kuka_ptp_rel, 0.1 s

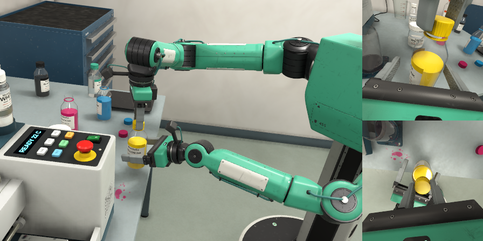R joints 71 57 -58 93 -100 107 60, 609 -411 187, -1 0 -100, -48 -88 1, 33. L joints 52 -18 -71 58 -154 19 18, 616 -414 93, 44 -86 -25, -89 -46 1, 96. Torso joints 543. Camera 1129 266 650, -64 -62 -46, -73 67 11

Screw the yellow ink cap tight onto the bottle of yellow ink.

R: PTP_REL {A1 0.52, A2 -0.13, A3 -0.69, A4 -0.32, A5 0.15, A6 -0.26, A7 -0.02}
R: GRIP(22.6)
L: PTP_REL {A1 0.04, A2 -0.04, A3 -0.03, A4 -0.09, A5 0.07, A6 -0.01, A7 -0.01}
L: GRIP(56.0)
